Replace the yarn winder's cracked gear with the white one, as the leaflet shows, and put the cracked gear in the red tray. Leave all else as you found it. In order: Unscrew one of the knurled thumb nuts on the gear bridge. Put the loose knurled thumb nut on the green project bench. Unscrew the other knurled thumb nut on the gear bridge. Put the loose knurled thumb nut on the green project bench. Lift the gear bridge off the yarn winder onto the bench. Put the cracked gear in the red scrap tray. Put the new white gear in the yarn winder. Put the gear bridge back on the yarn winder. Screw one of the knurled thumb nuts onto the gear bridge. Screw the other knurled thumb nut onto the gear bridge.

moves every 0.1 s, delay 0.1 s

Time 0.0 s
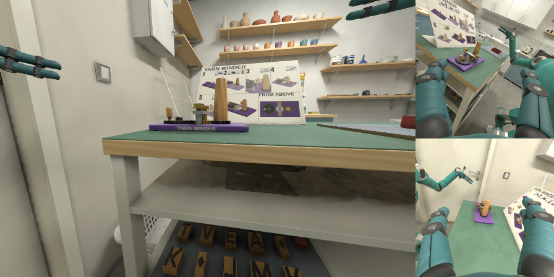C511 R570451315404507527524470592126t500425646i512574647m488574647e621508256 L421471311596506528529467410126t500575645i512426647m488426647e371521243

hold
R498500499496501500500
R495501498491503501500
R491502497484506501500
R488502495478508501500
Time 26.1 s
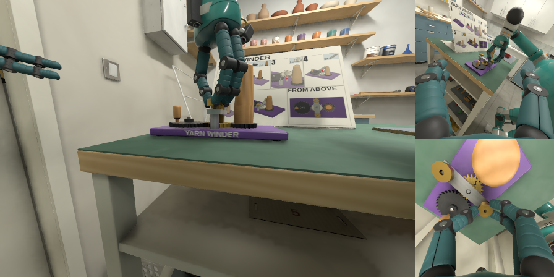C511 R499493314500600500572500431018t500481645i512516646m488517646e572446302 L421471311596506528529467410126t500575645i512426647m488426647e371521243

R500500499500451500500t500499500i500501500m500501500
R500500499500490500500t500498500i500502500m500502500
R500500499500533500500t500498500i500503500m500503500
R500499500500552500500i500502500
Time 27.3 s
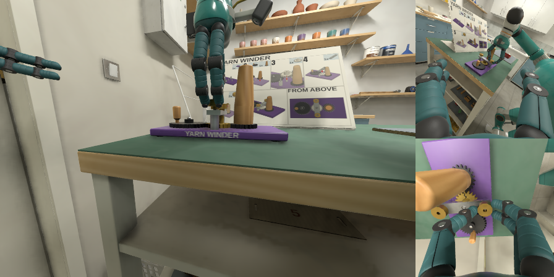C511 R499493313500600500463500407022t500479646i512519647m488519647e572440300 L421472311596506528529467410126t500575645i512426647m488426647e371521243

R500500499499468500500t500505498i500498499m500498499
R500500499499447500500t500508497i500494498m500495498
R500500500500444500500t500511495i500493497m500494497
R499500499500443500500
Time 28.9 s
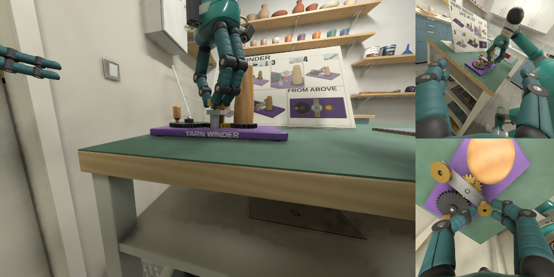C511 R499493313500600500534500406023t500478645i512518646m488519646e572443301 L421471311596506528529467410126t500575645i512426647m488426647e371521243

R500500500501556500500t500503501i500497501m500498501
R500500500500556500500t500503501m500497501
R501500500500549500500t500499500i500501500m500501500
R500500500500510500500t500503498i500498498m500499499
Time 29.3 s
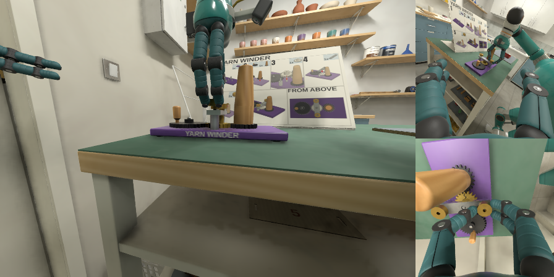C511 R499493313500600500462500407021t500479646i512517647m488517647e572440300 L421471311596506528529467410126t500575645i512426647m488426647e371521243

R500500500500468500500t500507497i500495498m500496498
R500500500500447500500t500510497i500493498m500493498e501509503
R500500500499443500500i500494498
R500500500499444500500t500509497i500492497m500494498
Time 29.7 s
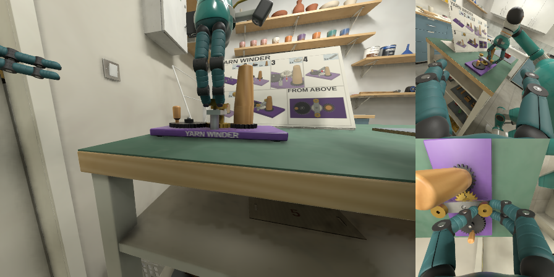C511 R499493313500600500486500401019t500480645i512516646m488516646e572441301 L421472311596506528529467410126t500575645i512426647m488426647e371521243

R500500500499444500500m500494498
R500500499500443500500e499509503
R500500499500444500500t500507498i500495499m500495499
R500500500500443500500t500502500i500498500m500498500
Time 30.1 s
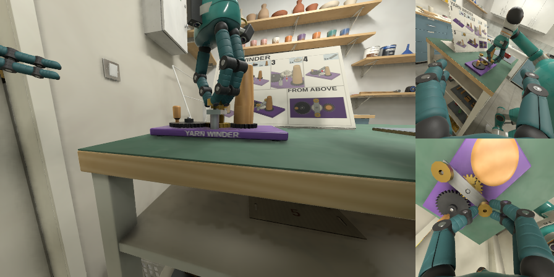C511 R499493314500600500564500423018t500481645i512515646m488516646e572446302 L421471311596506528529467410126t500575645i512426647m488426647e371521243

R500500500499447500500t500499500i500501500m500501500
R500500500499466500500t500498500i500502500m500502500
hold
hold
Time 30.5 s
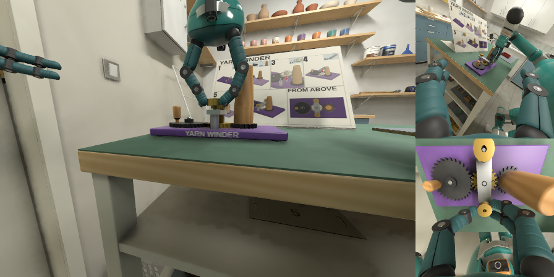C511 R499493314500600500598500483021t500479645i512517646m488517646e572450304 L421471311596506528529467410126t500575645i512426647m488426647e371521243

hold
R500500500501523500500e501493498
R500500500501546500500
R500500500500555500500t500501500i500502500m500502500
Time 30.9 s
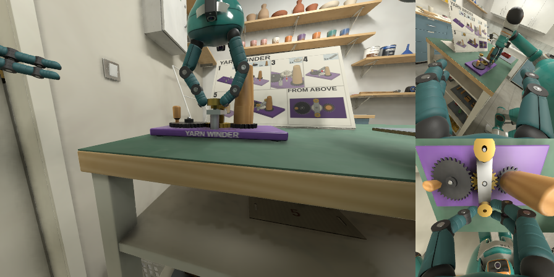C511 R499493314500600500592500462023t500478645i512518646m488518646e572447303 L421471311596506528529467410126t500575645i512426647m488426647e371521243

R500500500500556500500
R500500500501557500500e501488496
R500500500501556500500
R500500500500556500500
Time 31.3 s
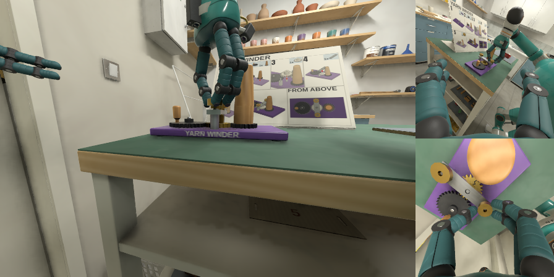C511 R499493314500600500534500406024t500479645i512520646m488520646e572443302 L421471311596506528529467410126t500575645i512426647m488426647e371521243

R500500500500557500500t500500501i500497500m500497500
R500500500501556500500t500499500i500496500m500496500
R500499499501549500500i500496500e501487495
R501499500500510500500t500503499i500499500m500499500
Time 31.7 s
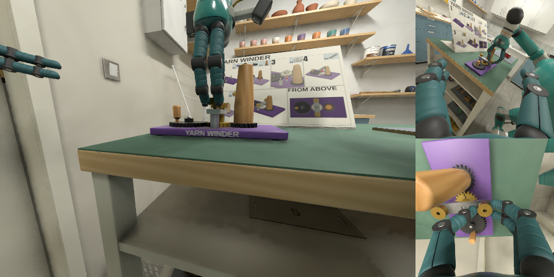C511 R499493313501600500454500411022t500478645i512517646m488517646e572438300 L421471311596506528529467410126t500575645i512426647m488426647e371521243

R500500500499468500500t500508498i500497499m500497499
R500501500499448500500t500512497i500494498m500495498
R500500500500444500500m500493498
R500500499500443500500t500510497i500493498m500492498
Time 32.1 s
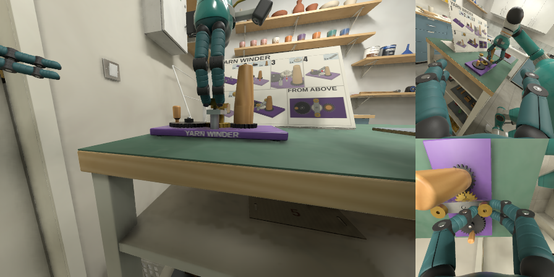C511 R499493313500600500485500401019t500481645i512516646m488516646e572441301 L421471311596506528529467410126t500575645i512426647m488426647e371521243

R500500499499443500500
R500500500499443500500e499509503
R500500500499443500500t500508497i500495498m500495498
R500500499500444500500t500503499i500498499m500498499
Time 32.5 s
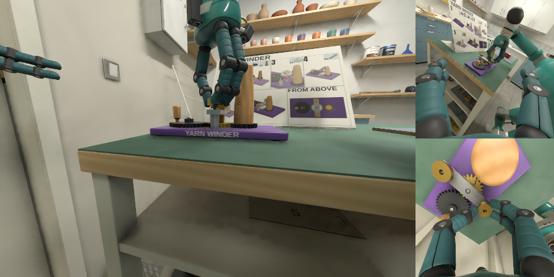C511 R499493314500600500564500423018t500481645i512516646m488516646e572446302 L421471311596506528529467410126t500575645i512426647m488426647e371521243

R500500499500452500500t500499500i500501500m500501500
R500500500500490500500t500498500i500502500m500502500
R500500500500532500500t500497500i500503500m500503500
R500500500501552500500t500498500e502487496
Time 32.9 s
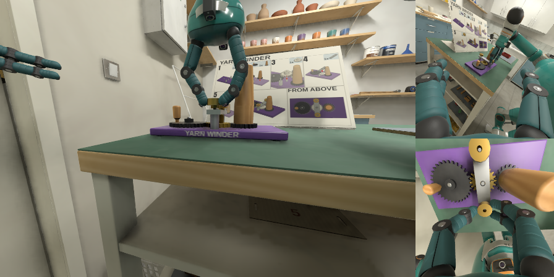C511 R499493313500600500592500461022t500478645i512517646m488518646e572448303 L421471311596506528529467410126t500575645i512426647m488426647e371521243

R500500500501556500500
R500500500500557500500t500501500i500502500m500502500
R500500500500556500500t500501500i500502500m500502500
R500500500501557500500
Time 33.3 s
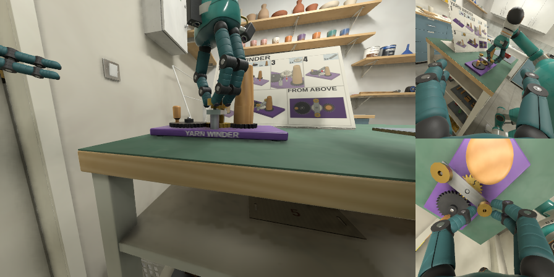C511 R499493313500600500534500406025t500477645i512520646m488520646e572443302 L421471311596506528529467410126t500575645i512426647m488426647e371521243

R500500500501556500500t500504500i500496500m500496500
R500500500500556501500t500505500e501487495
R500500500500549501500t500499500
R501500500500511500500t500502499i500501500m500500499
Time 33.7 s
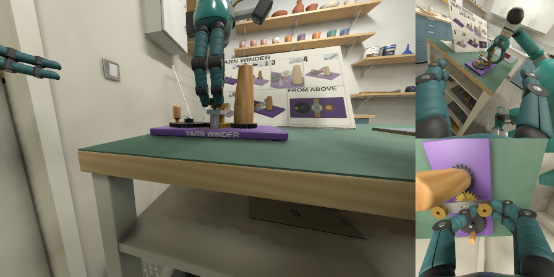C511 R499493313500600500463500407021t500479646i512518646m488518646e572440300 L421471311596506528529467410126t500575645i512426647m488426647e371521243

R500500500500468500500t500507498i500498499m500498499
R500500500499447500500t500511496i500495498m500495498
R500500500499444500500m500494498
R499500499500443499500t500510496i500494498m500494498
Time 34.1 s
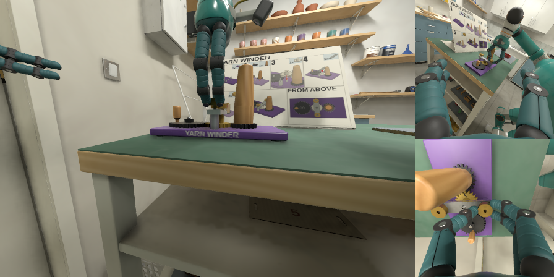C511 R499493314500600500486500401019t500481645i512517646m488517646e572441301 L421471311596506528529467410126t500575645i512426647m488426647e371521243

R499499499500444500500t500509497
R500500499499444500500m500494498
R500500499499443500500t500507498i500496499m500495499e500507502
R500499499500444500500t500502499i500499499m500499499
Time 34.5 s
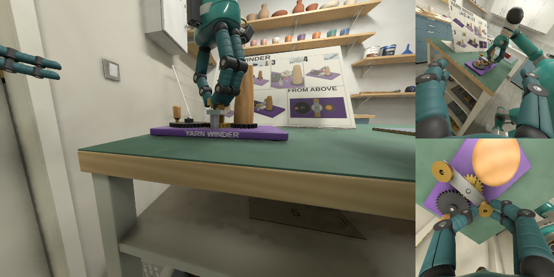C511 R499493314500600500564500423018t500481645i512516646m488517646e572446303 L421471311596506528529467410126t500575645i512426647m488426647e371521243

R500499499500452500500t500499500i500501500m500501500
R500500499500490500500t500498500i500502500m500502500
R500500500500532500500i500502500m500502500
R500500500501552500500
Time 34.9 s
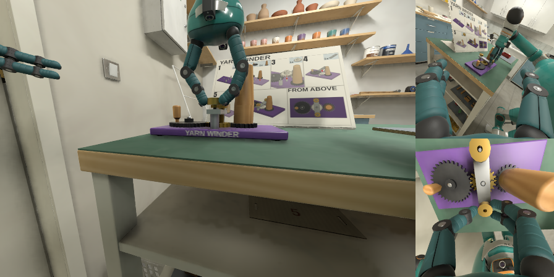C511 R499493313500600500595500469021t500479645i512518646m488518646e572448303 L421471311596506528529467410126t500575645i512426647m488426647e371521243

R501500500501556500500
R501500500500557500500
R500500500500557500500e500487496
R500500500501557500500t500501499
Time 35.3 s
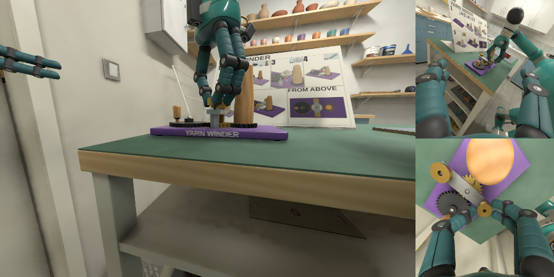C511 R499493313500600500544500410024t500478645i512519646m488519646e572445302 L421471311596506528529467410126t500575645i512426647m488426647e371521243

R500499500501556500500t500499500i500498501m500498501
R500500500500556500500t500499500i500497501m500497501
R500500500500548500500i500496501m500497501
R500500500500510500500t500502500i500499500m500499500
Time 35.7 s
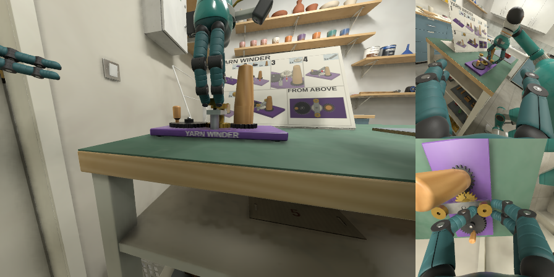C511 R499493313500600500454500411023t500478645i512517647m488517647e572439300 L421471311596506528529467410126t500575645i512426647m488426647e371521243

R500500500500468500500t500506498i500497498m500497498
R500500500500448500500t500510497i500494497m500494497e501509503
R500500500499443500500t500510497i500493498m500493498
R500500500499443500500i500493498
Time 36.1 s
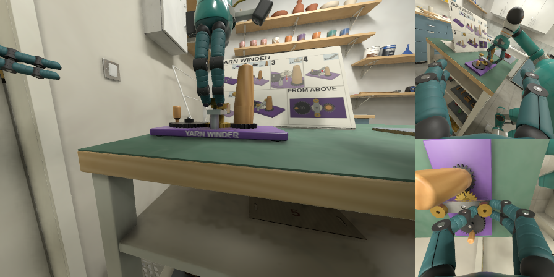C511 R499493313500600500496500400019t500480645i512516646m488516646e572443301 L421471311596506528529467410126t500575645i512426647m488426647e371521243

R500500500499443500500t500509497
R500500500500444500500t500510497i500492497m500493498e499506502
R500500500500443500500t500507498i500494498m500495498
R500500500500443500500t500502499i500498499m500498499
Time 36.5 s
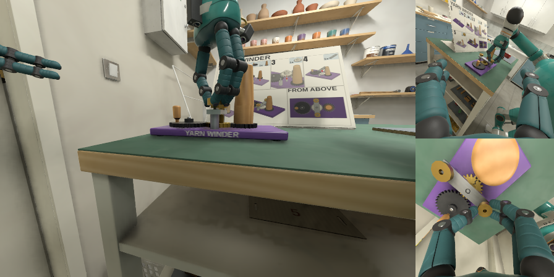C511 R499493314500600500572500430018t500481645i512516646m488516646e572446303 L421471311596506528529467410126t500575645i512426647m488426647e371521243

R500500500499448500500t500499500i500501500m500501500
R500500500500467500500t500498500i500502500m500502500
Rt500498500i500502500m500502500
R500500500500498500500
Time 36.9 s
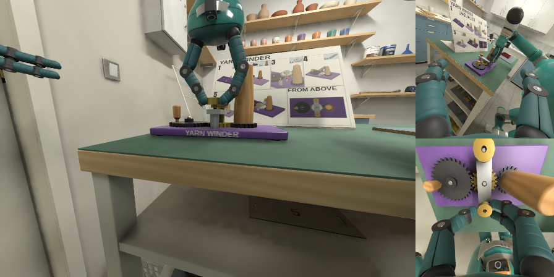C511 R499493314500600500598500483021t500479645i512517646m488517646e572449303 L421471311596506528529467410126t500575645i512426647m488426647e371521243

R500500500
R500500500500504500500t500501500i500503500m500503500
R500500500500523500500t500501500
R500500500500544500500
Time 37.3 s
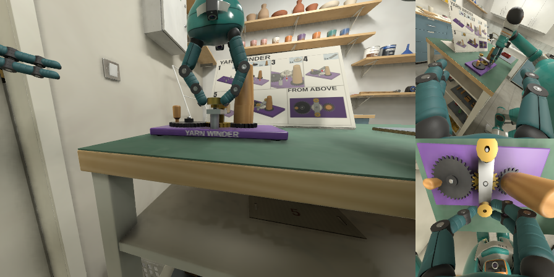C511 R499493314500600500598500478024t500478645i512520646m488519646e572449303 L421471311596506528529467410126t500575645i512426647m488426647e371521243

R500500500501555500500t500499500
R500500500501556500500m500501500e501487496
R500500500500556500500
R500499500500557500500
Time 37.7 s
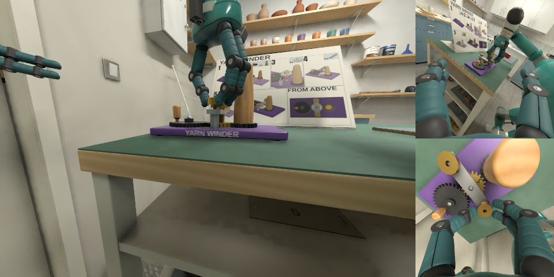C511 R499493314500600500553500416026t500477645i512521646m488521646e572444302 L421471311596506528529467410126t500575645i512426647m488426647e371521243

R500500500500557500500
R500500500501557500500t500503500i500496500m500497500
R500500500501556500500m500496500
R500500500501548500500t500503500i500495500m500496500
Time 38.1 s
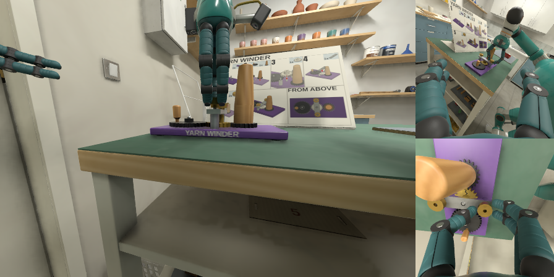C511 R499493314500600500482500402026t500478645i512521646m488521646e572441301 L421471311596506528529467410126t500575645i512426647m488426647e371521243

R501500500500510500500t500499500i500496500m500496500
R500500499499468500500t500502499i500499499m500499499e501503501
R500500500499448500500t500507498i500496498m500497499
R500499500500444500500t500510497i500495498m500496498
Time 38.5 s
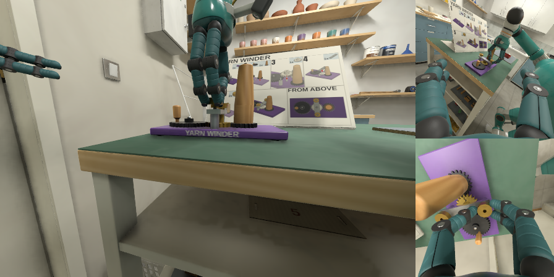C511 R499493313500600500466500406021t500478645i512516646m488517646e572440300 L421471311596506528529467410126t500575645i512426647m488426647e371521243

R500500500499444500500t500510497i500494498m500495498
R499500500499443500500i500493498
R500500499500444500500t500509497i500493498m500494499
R500500499500444500500t500507498i500494498m500495499
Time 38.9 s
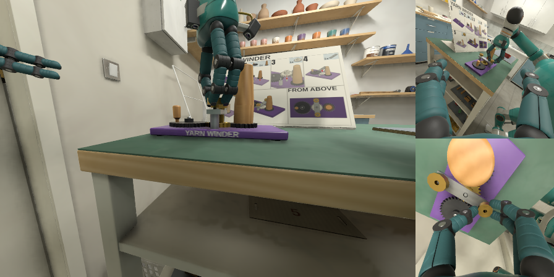C511 R499493314500600500547500412018t500481645i512516646m488516646e572445302 L421471311596506528529467410126t500575645i512426647m488426647e371521243

R500500499499444500500t500502499i500498499m500499499
R500500499499451500500t500499500i500501500m500501500e498506502
R500500500500490500500t500498500i500502500m500503500
R500500500501532500500i500502500m500502500
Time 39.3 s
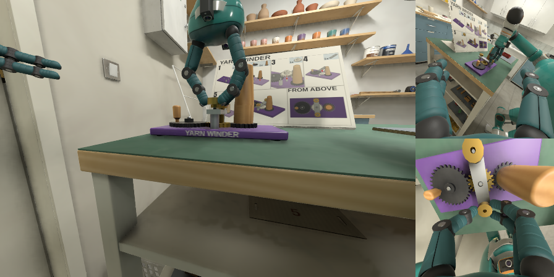C511 R499493313500600500597500474021t500479645i512517646m488517646e572449303 L421471311596506528529467410126t500575645i512426647m488426647e371521243

R500500500501552500500
R500500500500556500500
R500500500500557500500e502488496
R500500500501557500500
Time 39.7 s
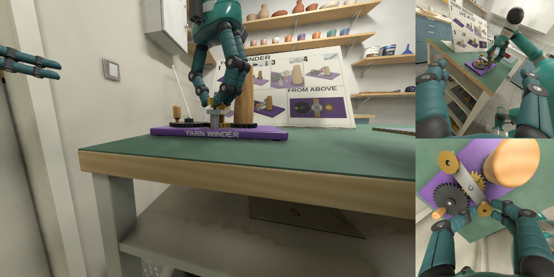C511 R499493313500600500562500422023t500478645i512519646m488519646e572446303 L421471311596506528529467410126t500575645i512426647m488426647e371521243

R501500500501556500500
R500500500500556500500t500503501i500497501m500498501
R500500500500557500500t500504501i500496501m500497501
R500500500501550500500t500499500
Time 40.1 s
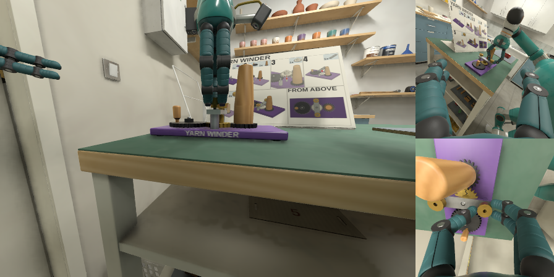C511 R499493313500600500483500401023t500478645i512518646m488518646e572441301 L421471311596506528529467410126t500575645i512426647m488426647e371521243

R500500500500511500500t500503498i500499499m500499499e501495498
R500499500500468500500t500508497i500497498m500496498
R500500500499448500500t500512496i500495497m500494497
R500500500499443500500t500510496i500494497m500495498
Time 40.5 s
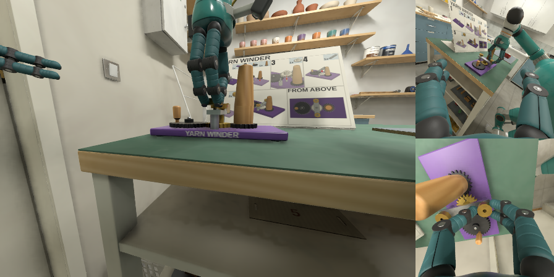C511 R499493313500600500466500406019t500480645i512516647m488516646e572440300 L421471311596506528529467410126t500575645i512426647m488426647e371521243

R500500500499444500500t500510496i500492497m500494498
R500500499500443500500t500510497
R500499499500443500500m500493498
R500500499499443500500t500507498i500494499m500495499
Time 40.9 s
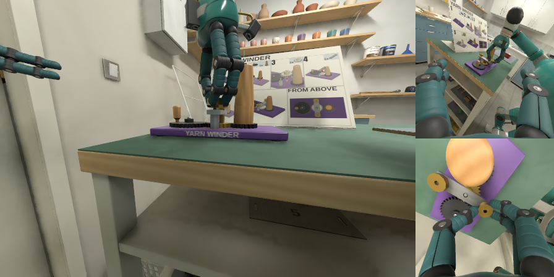C511 R499493314500600500547500412018t500481645i512516646m488516646e572445302 L421471311596506528529467410126t500575645i512426647m488426647e371521243

R500500500499444500500t500503499i500498500m500499500e499507502
R500500500500448500500t500500499i500501500m500501500
R500500499500467500500t500498500i500502500m500502500
Rm500502500
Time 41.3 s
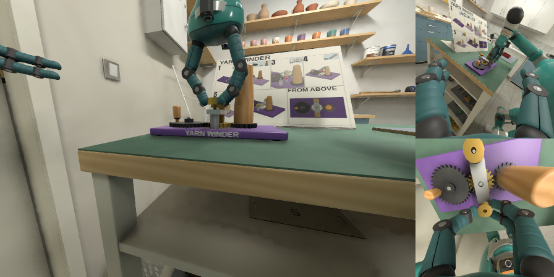C511 R499493314500600500598500480020t500480645i512517646m488517646e572449303 L421471311596506528529467410126t500575645i512426647m488426647e371521243

R500500500
hold
R500500500500504500500
R500500501500523500500t500500499
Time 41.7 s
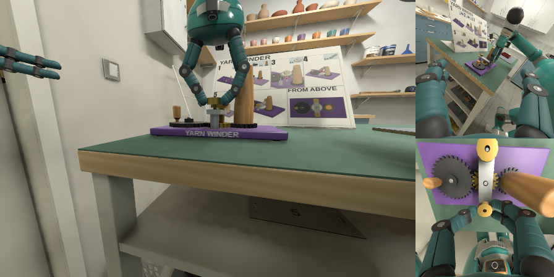C511 R499493313500600500599500484023t500478645i512518646m488518646e572449303 L421471311596506528529467410126t500575645i512426647m488426647e371521243

R500500502501544500500
R500500502501554500500
R500500501500556500500
R500500501500556500500t500501500e502488496
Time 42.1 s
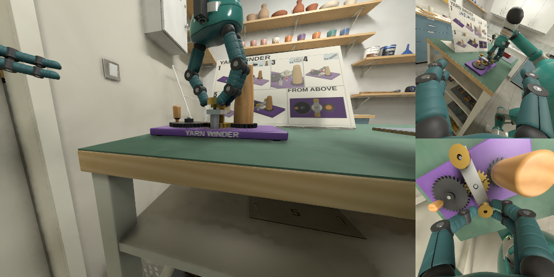C511 R499493314500600500576500435023t500478644i512518646m488519646e572447303 L421471311596506528529467410126t500575645i512426647m488426647e371521243

R500500501501557500500m500499499
R501499500501556500500i500500499
R501500500500556500500t500501501i500501500m500501500
R501500500500556500500t500502501
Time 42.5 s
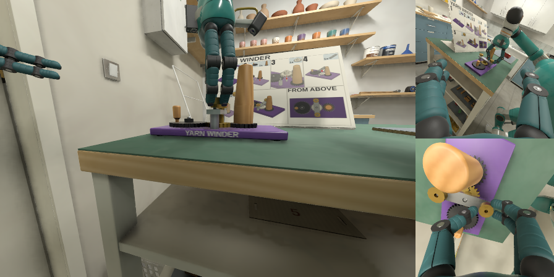C511 R500493314500600500493500400023t500479644i512519646m488520646e572442301 L421471311596506528529467410126t500575645i512426647m488426647e371521243

R501500500501553500500t500503501
R501500500501533500500t500504500
Rt500502499i500497499m500498499
Rt500505498i500494499m500494499
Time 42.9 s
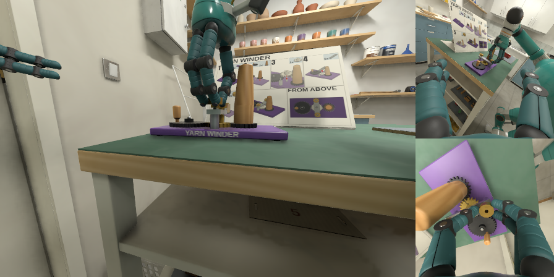C511 R500493314500600500437500422021t500482645i512520647m488521646e573439300 L421471311596506528529467410126t500575645i512426647m488426647e371521243

Rt500503498i500495498m500496499
R499500500500496500500t500504498i500494498m500495499
R499500501500477500500e498501501
R499500501499456500500t500506498
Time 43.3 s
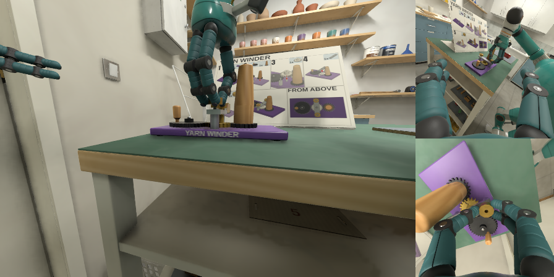C511 R500493314500600500439500421019t500482645i512518646m488519646e573439300 L421471311596506528529467410126t500575645i512426647m488426647e371521243

R499499501499446500500
R499500500500444500500t500507498i500494499m500495499
R499500500500444500500i500493498m500494498
R499500499499444500500t500508497i500492498m500493498
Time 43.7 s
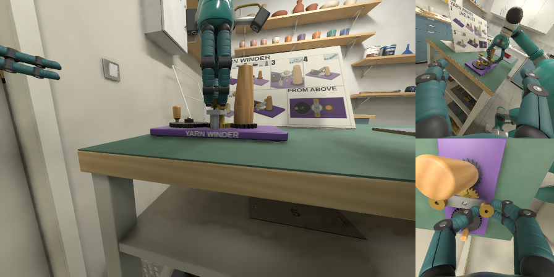C511 R500493314500600500507500400019t500483644i512518646m488519646e572443301 L421471311596506528529467410126t500575645i512426647m488426647e371521243

R499500499499444500500
R499500499500444500500t500509497e497505502
R499500499500444500500
R499500499500448500500
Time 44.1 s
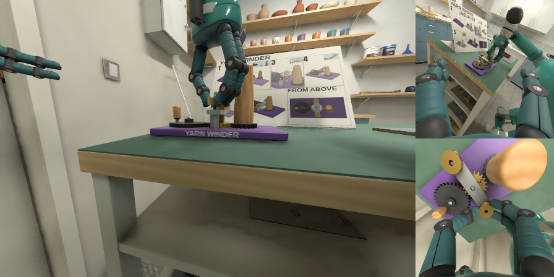C511 R499493314500600500579500438018t500483645i512517646m488518646e572447303 L421471311596507528529467410126t500575645i512426647m488426647e371521243

R500500499500466500500
R500500499500487500500t500507498i500494498m500495499
Rt500506498i500495498m500496499
hold
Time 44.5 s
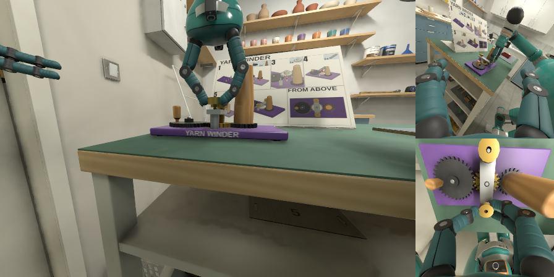C511 R499493314500600500599500484018t500482645i512518646m488518646e571449304 L421471311596506528529467410126t500575645i512426647m488426647e371521243

hold
R500498500
R500496500
R500500500
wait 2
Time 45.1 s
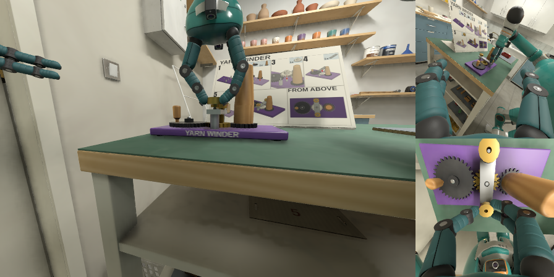C511 R499493314500600500599500484019t500482645i512518646m488519646e571449303 L421471311596506528529467410126t500575645i512426647m488426647e371521243

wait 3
Rt500506498i500495499
Rt500503499i500498499m500498499
R500500499t500499500i500501500m500501500
Rt500498500i500502500m500502500
Rt500498500i500502500m500502500
Rm500502500
Rt500499500m500501500
R500500501500514500500
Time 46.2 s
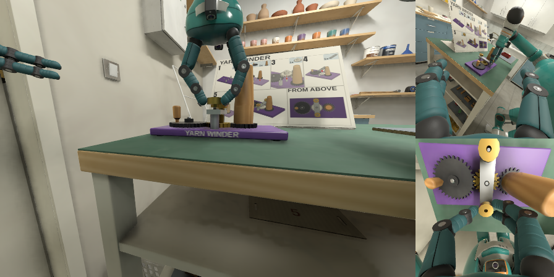C511 R499493314500600500599500484024t500480645i512520646m488521646e571449304 L421471311596506528529467410126t500575645i512426647m488426647e371521243

R501500501500537500500
R501500501500552500500t500499500
R501500501500555500500i500501500
R501500501501556500500t500499500
